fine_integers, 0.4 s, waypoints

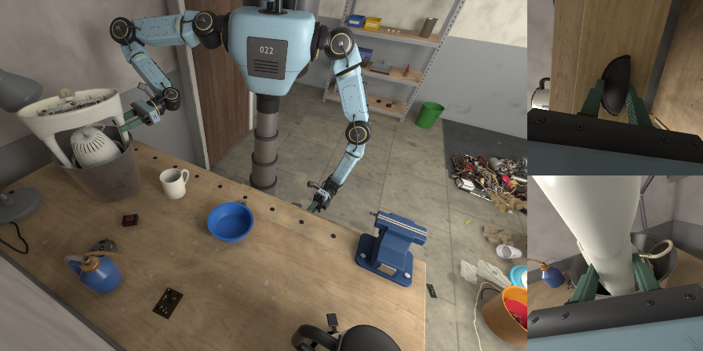R 359 -465 405, 83 -54 -14, -55 -84 0, 49. L 315 253 48, 85 -52 -13, -11 6 -99, 34. Camera 969 153 882, -71 -11 -70, -20 98 5
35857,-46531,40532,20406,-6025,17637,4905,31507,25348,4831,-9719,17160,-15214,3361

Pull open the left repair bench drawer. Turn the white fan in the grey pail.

39072,-41442,40647,18245,-8571,15946,3976,19658,28788,5029,-9592,17153,-15154,0
